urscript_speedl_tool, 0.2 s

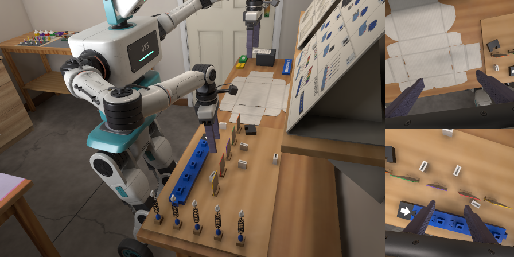R 30 593 774, 9 100 -3, -21 -1 -98, 70. L 233 417 1200, 0 100 0, -37 0 -93, 128. Base. Camera 700, -5 56 83, 100 8 0

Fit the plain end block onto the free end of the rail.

speedl(in_tool([0.118, -0.212, -0.010, 0.03, 0.08, -0.11]), a=5) # right
rq_move(115) # right
speedl(in_tool([0.000, 0.000, 0.000, 0.00, 0.00, 0.00]), a=5) # left
rq_move(0) # left
set_base([0.000, 0.000, 0.00])
